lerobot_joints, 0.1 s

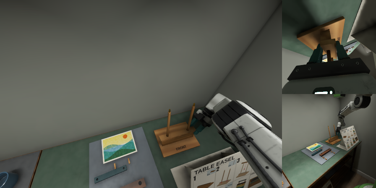R joints 7 70 122 47 82 91 22, 814 -133 82, -36 49 -80, -93 -26 26, 45. Torso joints 600. Base. Camera 522 195 721, 68 0 -73, 1 -100 0
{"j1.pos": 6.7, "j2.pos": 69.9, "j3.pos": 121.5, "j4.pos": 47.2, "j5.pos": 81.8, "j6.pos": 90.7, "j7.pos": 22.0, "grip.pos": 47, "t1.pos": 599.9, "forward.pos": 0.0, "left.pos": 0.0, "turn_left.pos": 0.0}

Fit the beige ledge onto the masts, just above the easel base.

{"j1.pos": 7.2, "j2.pos": 69.4, "j3.pos": 121.6, "j4.pos": 46.4, "j5.pos": 82.0, "j6.pos": 90.6, "j7.pos": 22.3, "grip.pos": 37, "t1.pos": 599.9, "forward.pos": 0.2, "left.pos": -0.1, "turn_left.pos": 0.0}
